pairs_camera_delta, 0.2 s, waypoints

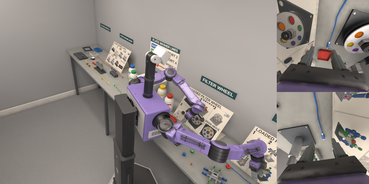R 725 514 1117, 18 94 27, 80 -30 52, 56. L 390 230 1511, -27 59 76, -79 31 -52, 56. Base. Camera 1108, 5 -83 -56

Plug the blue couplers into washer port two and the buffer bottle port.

R: position x=-1 y=+4 z=+3 rotation rx=+0.8 ry=+0.2 rz=+0.5 | L: position x=+0 y=+3 z=+2 rotation rx=-0.2 ry=+0.3 rz=-0.2 | base forward=+0 left=+0 turn_left=+0.0
